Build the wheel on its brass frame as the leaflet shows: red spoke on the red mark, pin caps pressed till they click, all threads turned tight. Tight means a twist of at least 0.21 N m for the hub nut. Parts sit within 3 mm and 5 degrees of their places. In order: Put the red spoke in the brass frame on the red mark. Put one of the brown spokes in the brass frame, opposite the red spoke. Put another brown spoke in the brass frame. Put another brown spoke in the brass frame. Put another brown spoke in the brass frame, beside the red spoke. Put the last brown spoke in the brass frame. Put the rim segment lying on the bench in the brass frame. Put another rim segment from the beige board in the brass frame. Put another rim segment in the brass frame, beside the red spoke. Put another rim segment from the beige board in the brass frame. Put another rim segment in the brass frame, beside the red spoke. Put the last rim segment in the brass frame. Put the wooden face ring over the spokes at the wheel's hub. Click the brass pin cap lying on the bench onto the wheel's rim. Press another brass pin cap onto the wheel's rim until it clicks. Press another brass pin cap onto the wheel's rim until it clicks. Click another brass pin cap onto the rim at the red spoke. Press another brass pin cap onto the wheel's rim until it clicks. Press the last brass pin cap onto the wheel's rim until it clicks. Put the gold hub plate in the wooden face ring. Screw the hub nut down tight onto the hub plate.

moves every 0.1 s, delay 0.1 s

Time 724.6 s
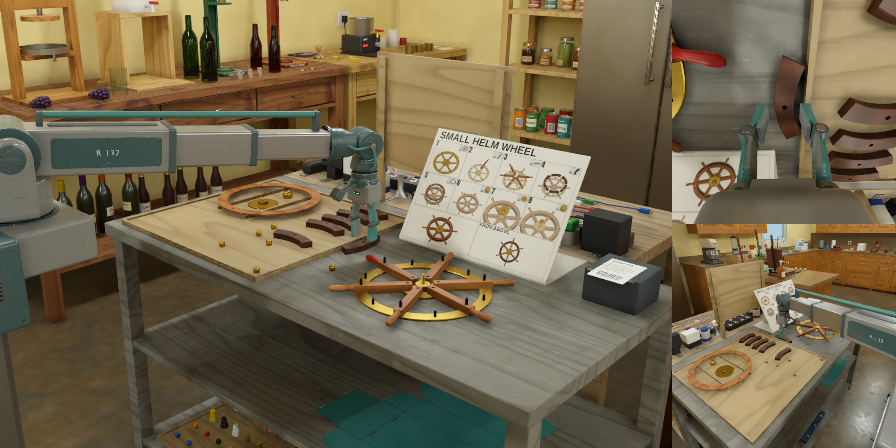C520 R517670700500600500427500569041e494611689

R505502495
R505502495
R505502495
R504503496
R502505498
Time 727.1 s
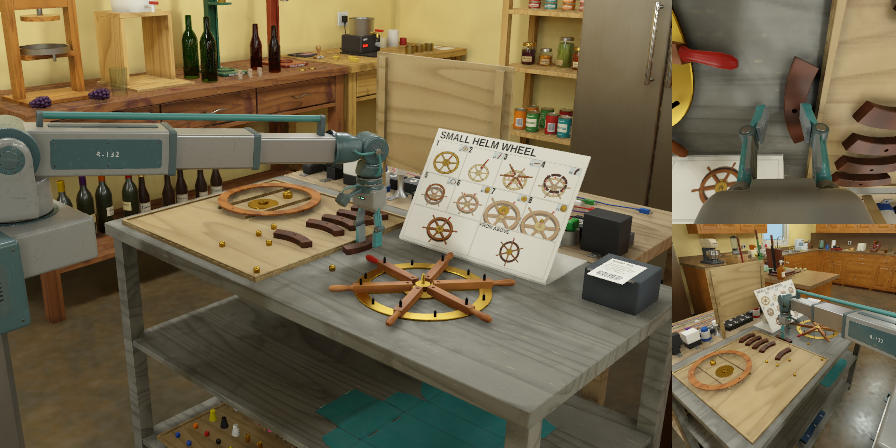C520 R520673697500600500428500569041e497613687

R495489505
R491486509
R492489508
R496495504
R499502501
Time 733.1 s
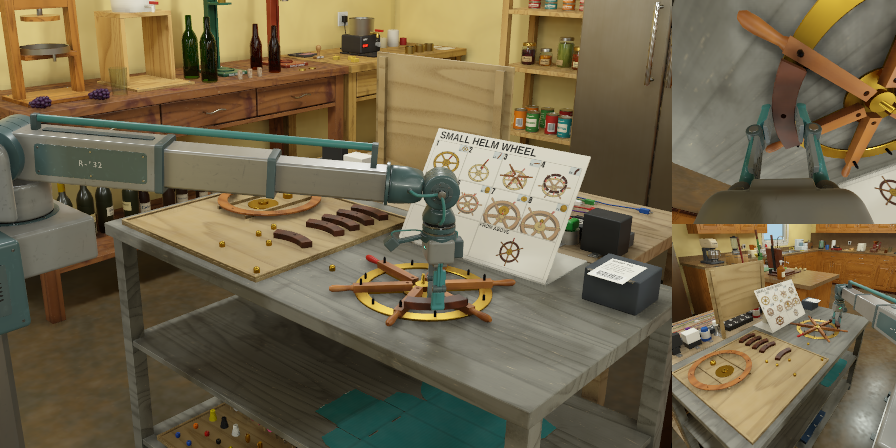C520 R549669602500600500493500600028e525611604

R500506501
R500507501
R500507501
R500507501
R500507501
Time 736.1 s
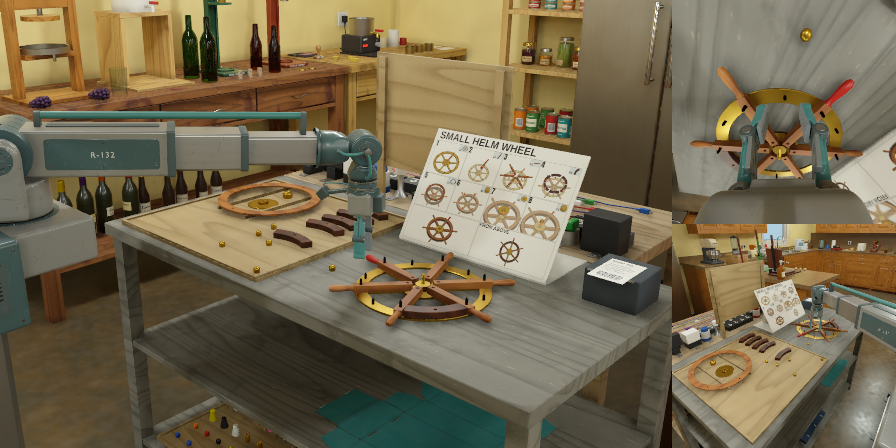C520 R511661656500600500535500594040e486603651

R453500566500515500500
R453500566501516500500
R453500565501516500500
R455500564501515500500
R458501561501514500500
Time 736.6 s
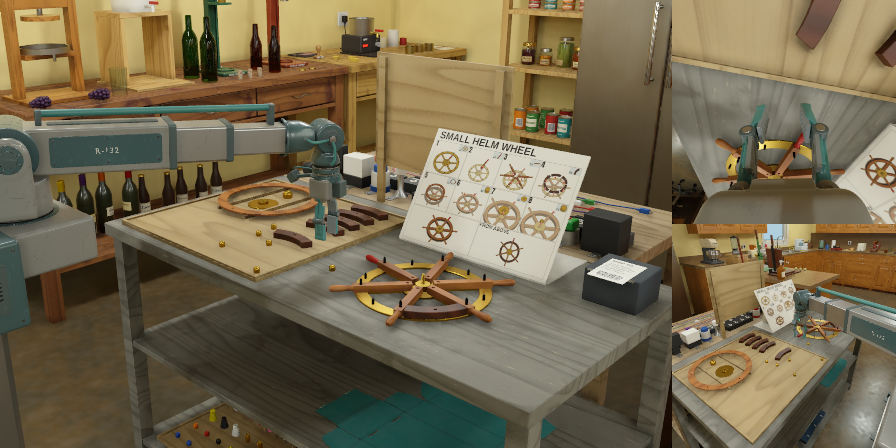C520 R490661684500600499556500583040e467603674

R463501553501512501500
R469503544501510501500
R474505536500508501500
R479508530500507500500
R484513523500505500500
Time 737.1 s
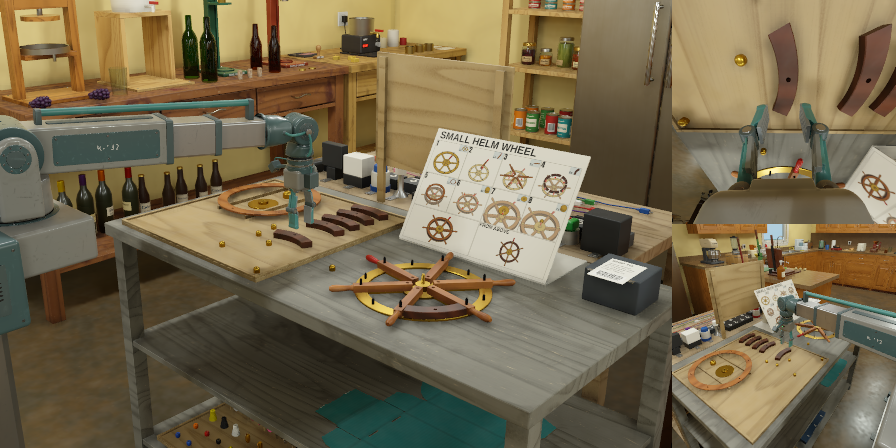C520 R478662702500600499567500574040e457604688

R489516516501504500500
R494514509
R498510503
hold
R500503500
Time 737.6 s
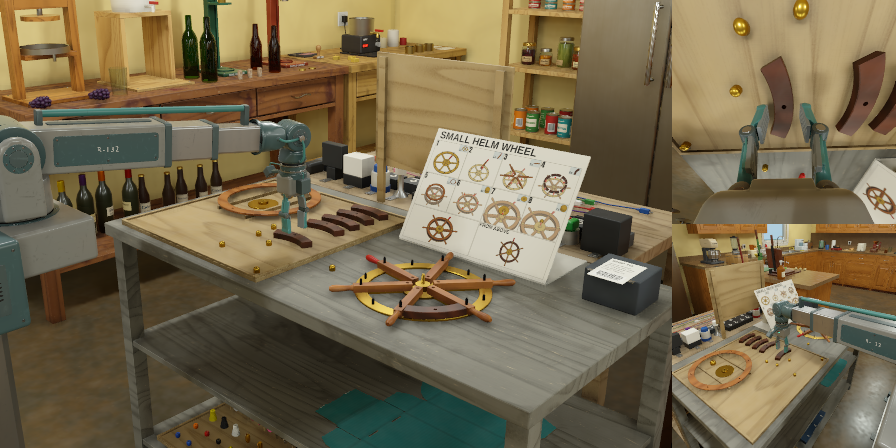C520 R474668707500600500570500571040e453608693

hold
hold
hold
R500505500
R500509500
R500512500
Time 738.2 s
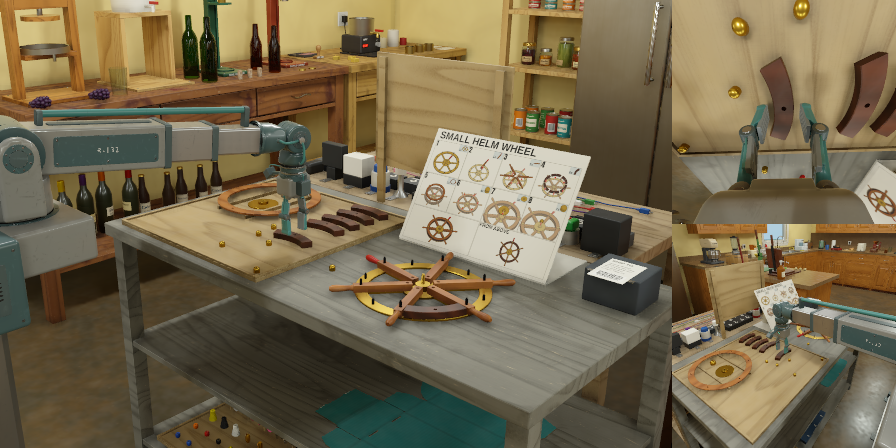C520 R474669707500600500570500571040e453610693

R500512499
R500509499
R501506500
hold
R500501500
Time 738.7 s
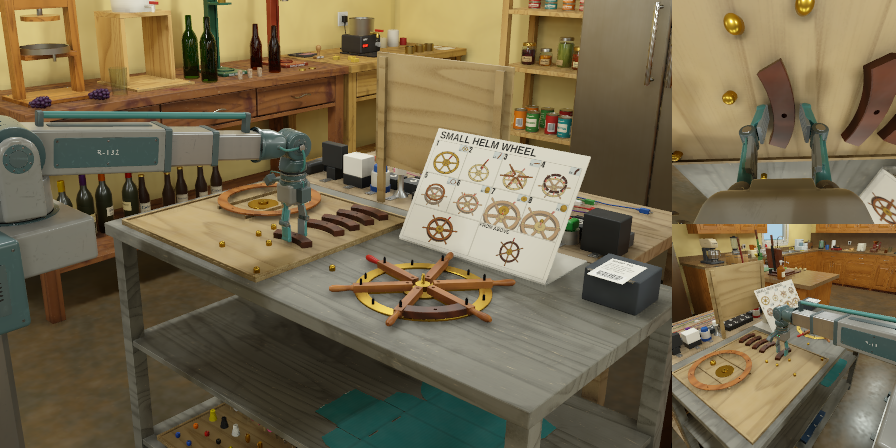C520 R474673707500600500570500571040e453613693

R500500500500500500477
hold
R500500500
hold
hold
hold
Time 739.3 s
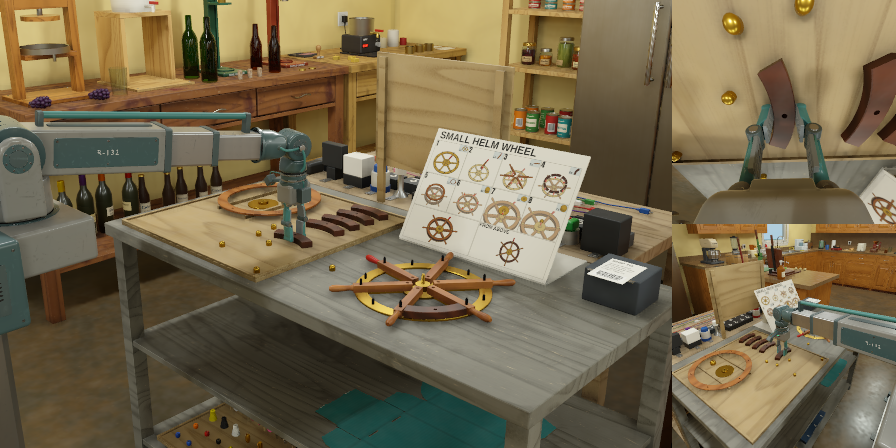C520 R474673707500600500570500571029e453613693

hold
hold
R500491500
R500482499500499500500
R502471495500495500500
R505467488500489500500
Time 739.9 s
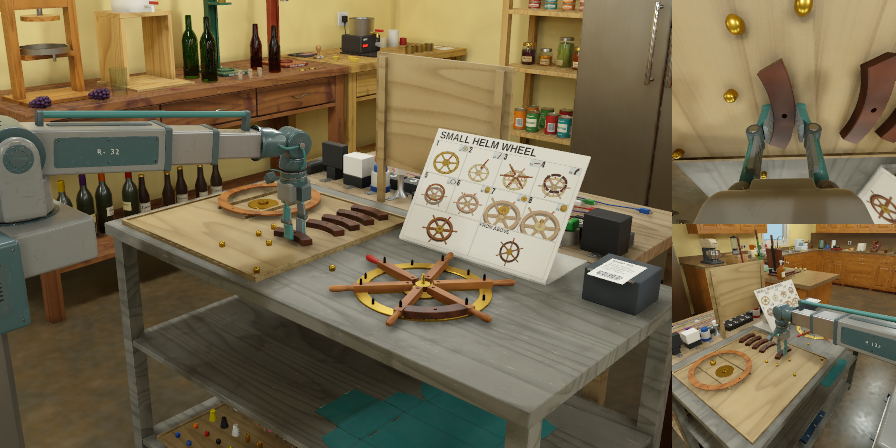C520 R474671707500600500570500571028e453611693

R511471477500479500500
R516479467500470500500
R520488460499462500500
R522494455499458500500
R522498453499457500500
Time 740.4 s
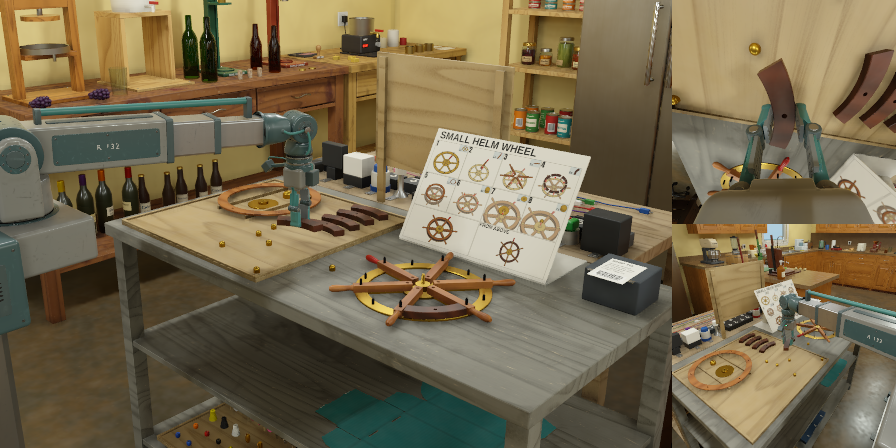C520 R479660697500600501543500590028e457602684

R522500452500456500500
R523500453500456500500
R523500453500455500500
R523500453499455499500
R523500453499455499500
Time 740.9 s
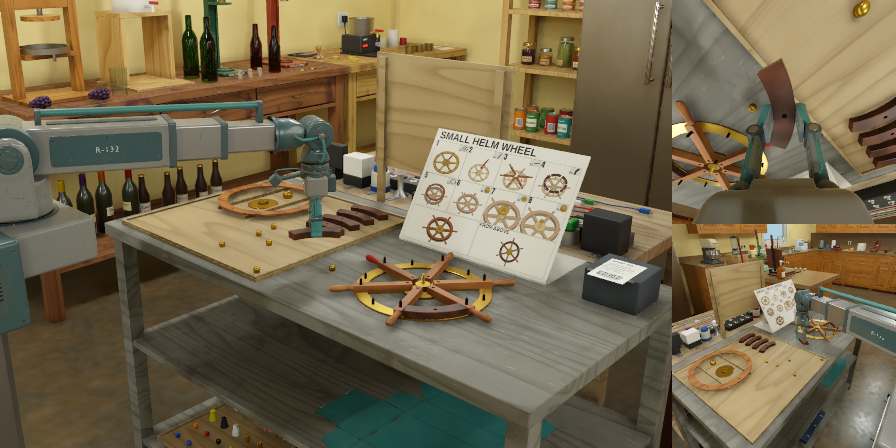C520 R490659675499600501473499596028e468601664

R523500453499456499500
R523500452500456500500
R522500452500456500500
R522500452500455500500
R522500453499455500500
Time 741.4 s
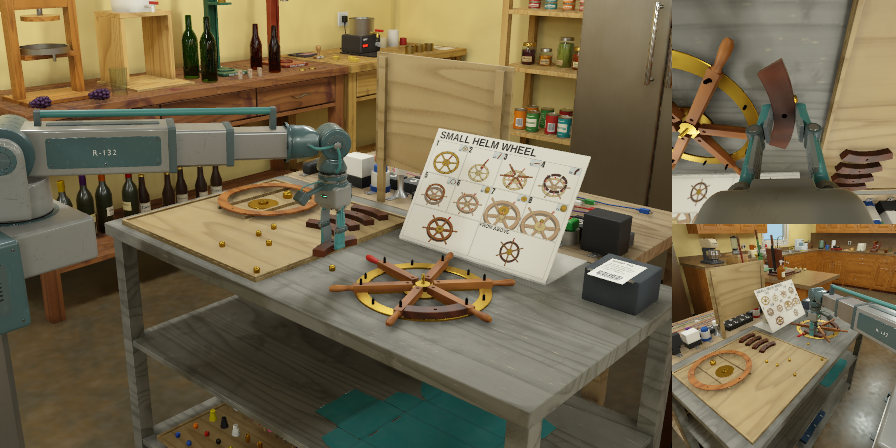C520 R499659656500600501424500565028e475602650

R523500453499455500500
R523500453499456500500
R523500453500456500500
R522500454500458499500
R520500457500460499500
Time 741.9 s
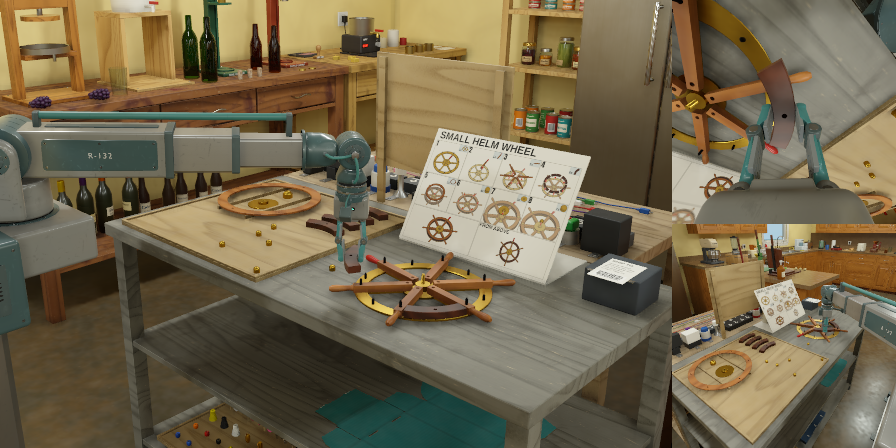C520 R509659636500600500400500504028e484602633

R517502464500466499500
R514503470499471500500
R512507475499476500500
R510510478499479500500
R508517484500485500500
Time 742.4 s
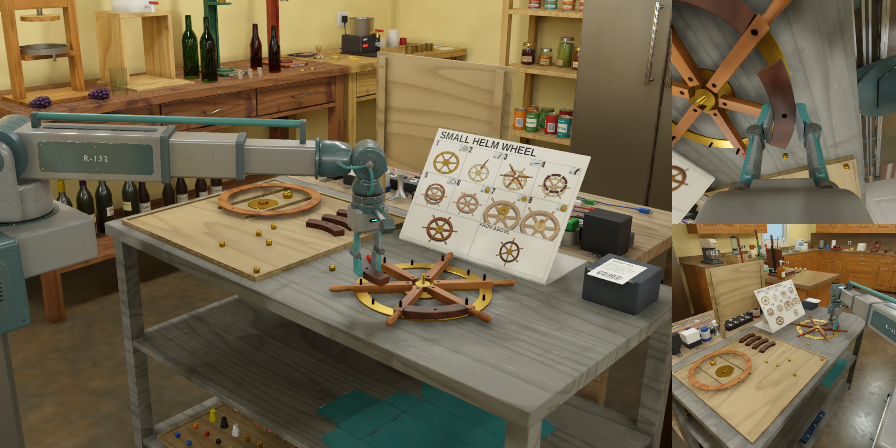C520 R517660621500600500410500456028e492603620

R505521490500491500500
R502519496
R500513499
R500507500
hold
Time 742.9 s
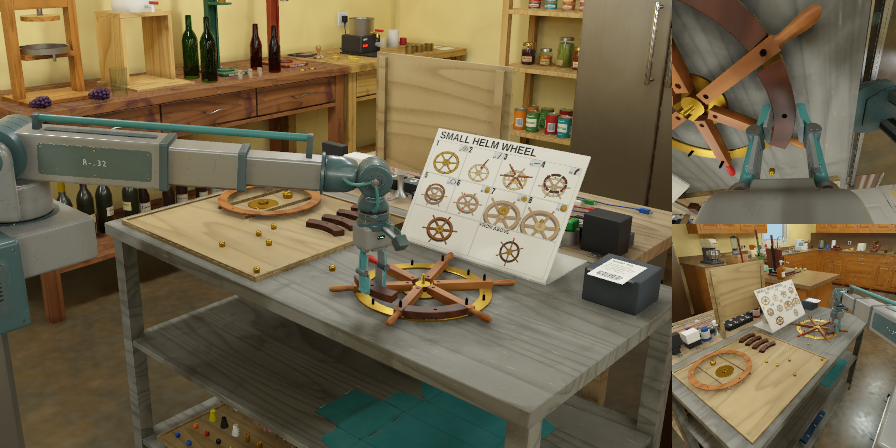C520 R519668616500600500417500444028e494609617

hold
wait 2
R500501500
R501502500500499500500
R501504500
R501505500
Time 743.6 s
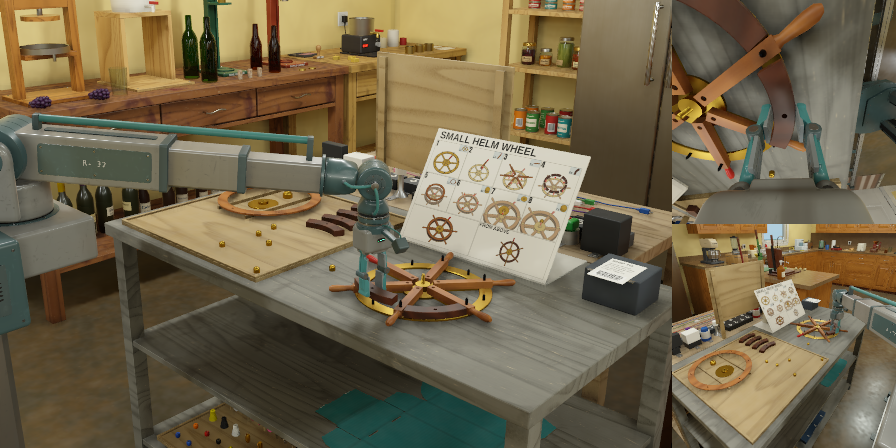C520 R519669617500600500418500443028e494610617

R500507500
R501507500
R501507500
R501507500
R500507500
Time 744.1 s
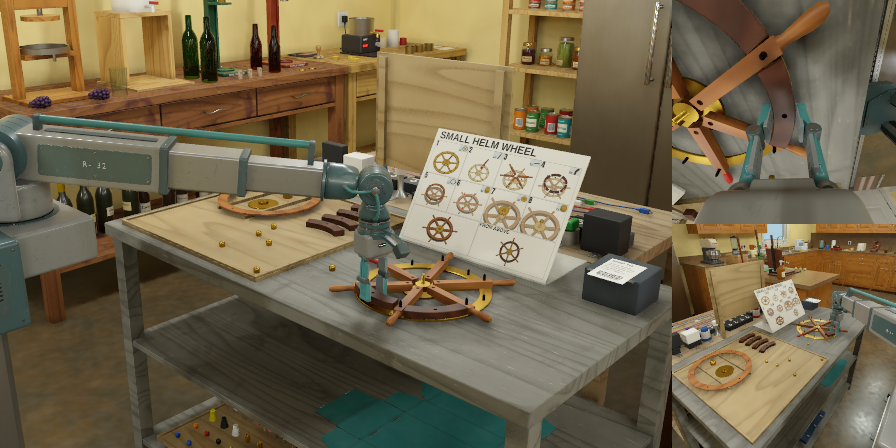C520 R519672617500600500418500443028e494612617

R500507500
R500505500
R500503500
hold
hold
R500501500500500500512
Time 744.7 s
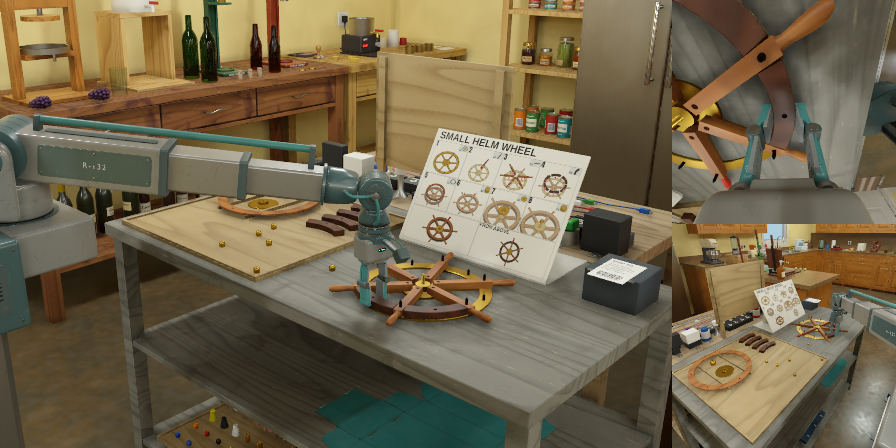C520 R519674617500600500418500443028e494614617

hold
hold
hold
hold
hold
R500495500
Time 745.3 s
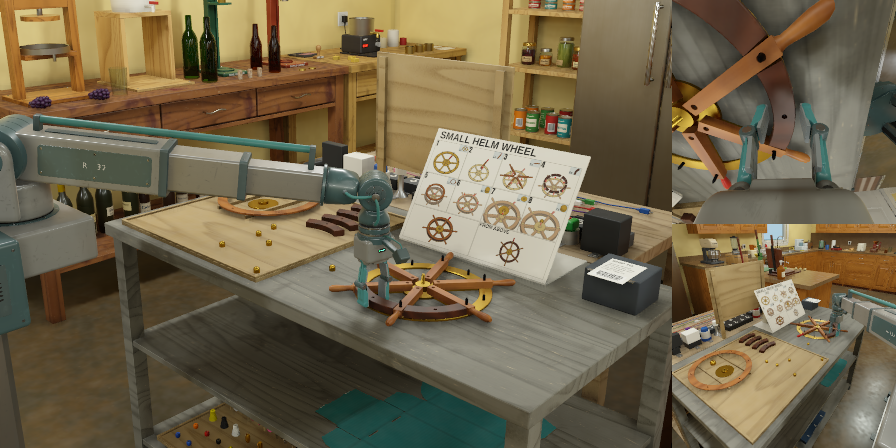C520 R519674617500600500418500443040e494615617

R500486500
R499476503500502500500
R498469510500507500500
R495469521500515500500
R493476535500526500500
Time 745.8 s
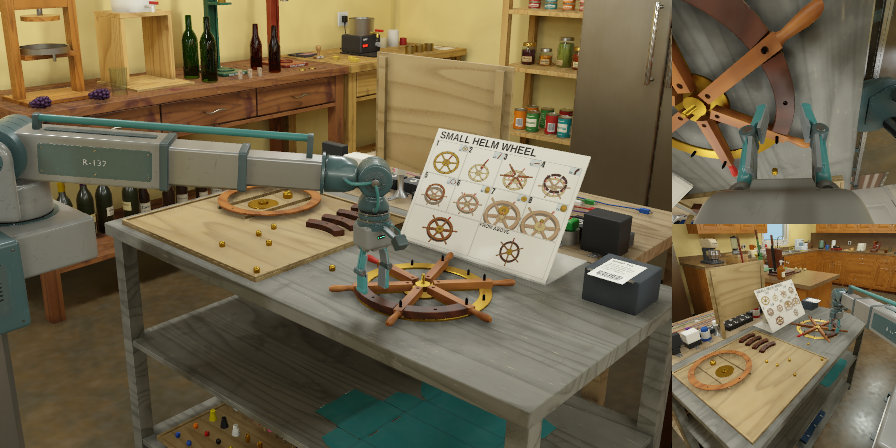C520 R519666618500600500415500447040e494609618

R490486547500536500500
R488494555500542500500
R487498559500545500500
R487499561501546500500
R487500561501547500500
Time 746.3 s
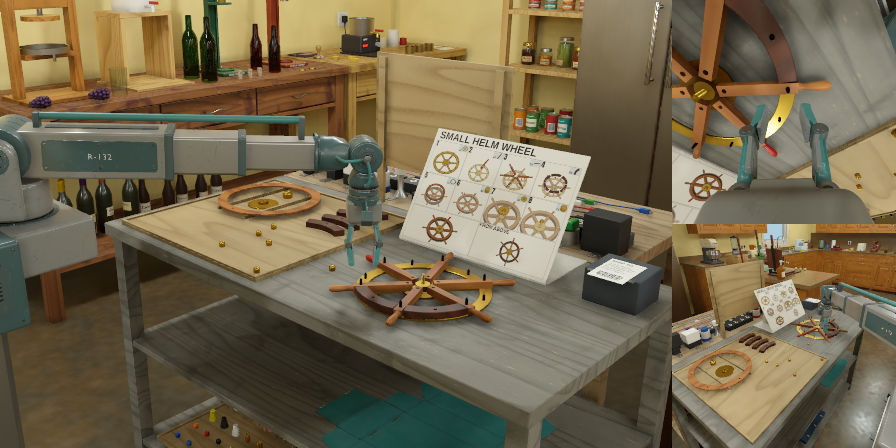C520 R513661642500600499400500506040e489603639

R487500561501547500500
R486500561500547500500
R486500561500547500500
R486500561501547500500
R487500561501547500500
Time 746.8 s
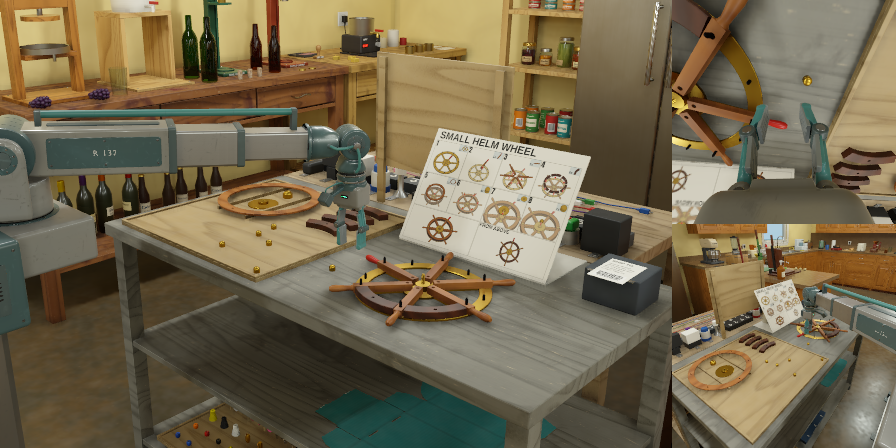C520 R507661668500600499428501569040e483603661

R487500561501547500500
R487500561501547500500
R487500561501547500500
R487500561501547500500
R487500561500547500500
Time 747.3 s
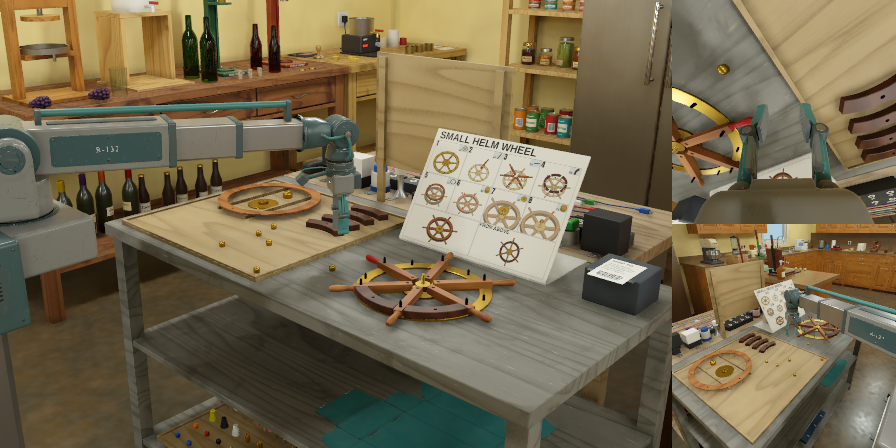C520 R502661695500600500489500599040e479603684

R487500560500547500500
R487500557501545500500
R489501551501540500500
R490503543501534500500
R492505536501528501500
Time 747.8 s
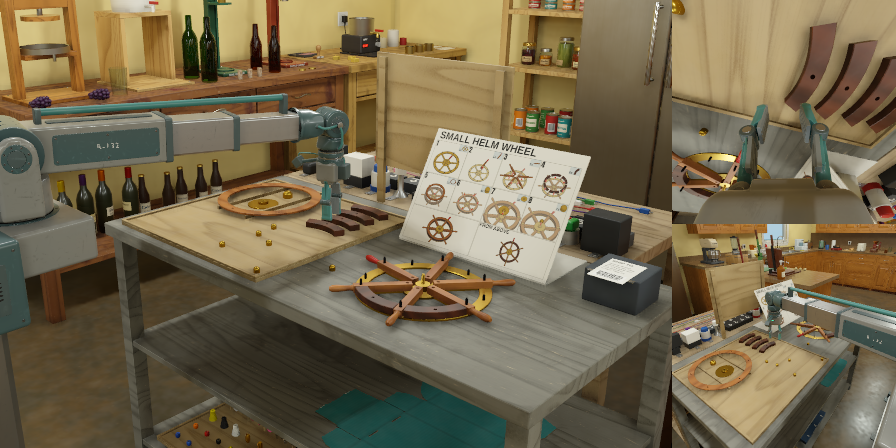C520 R496661718500600500550500587040e475603705

R494508529501522500500
R496513522500517500500
R497516515500512500500
R498515509
R499510503
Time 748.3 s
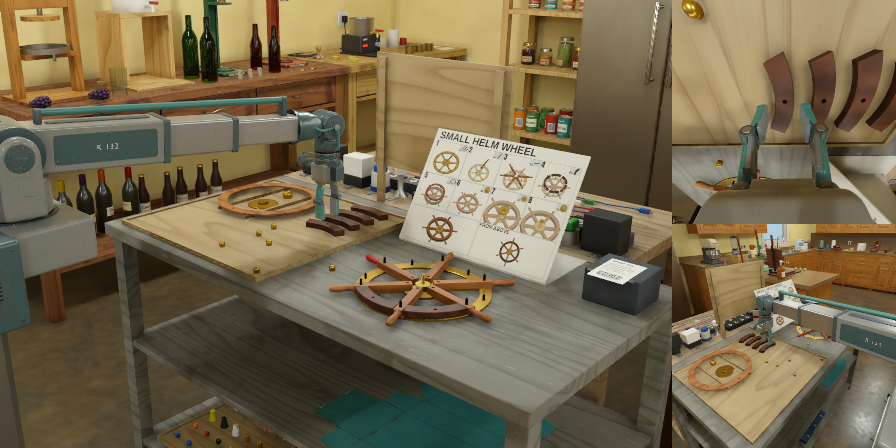C520 R494667727500600500570500572040e474608713

R499505501
R500502500
R500501500
hold
hold
R500505499
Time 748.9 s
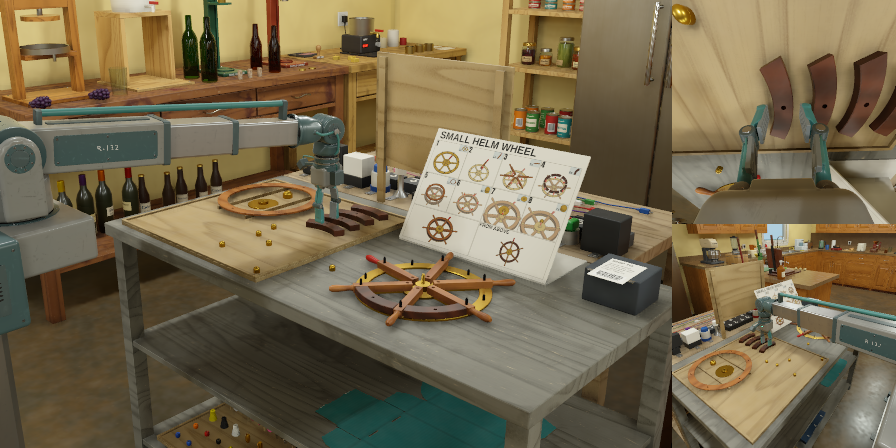C520 R494668728500600500570500571040e474609713

R500510499
R500513499
R500512500
R500509500
R500506500
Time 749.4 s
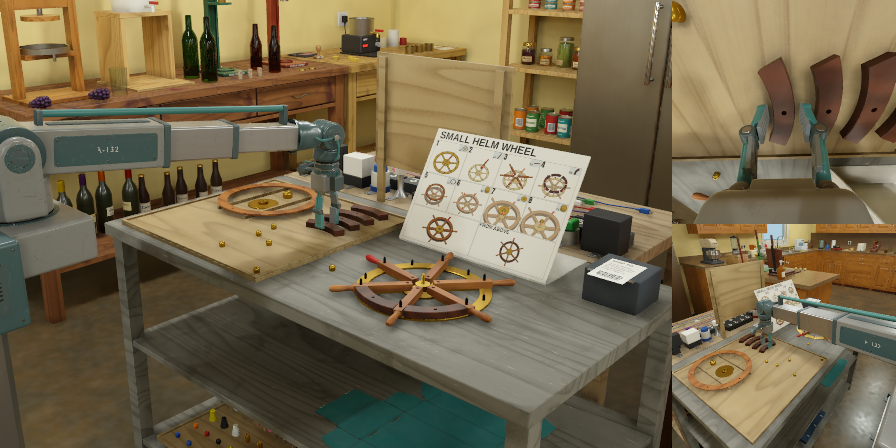C520 R494672727500600500570500571040e474613713

hold
hold
R500500500500500500477
hold
hold
hold
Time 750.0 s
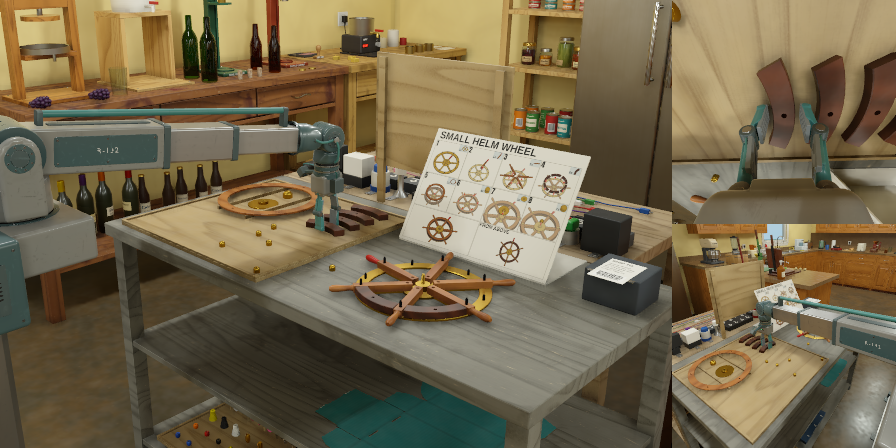C520 R494673727500600500570500571039e474614713

hold
hold
hold
hold
R500491500
R500481499500499500500
